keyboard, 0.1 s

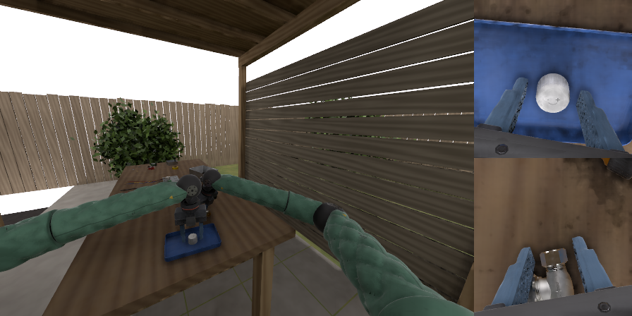R -184 440 750, -34 90 28, 69 3 72, 43. L -172 434 535, 0 100 0, 97 0 24, 54. Camera 460, 0 22 98, 100 0 0

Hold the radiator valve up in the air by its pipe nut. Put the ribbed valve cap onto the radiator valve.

-
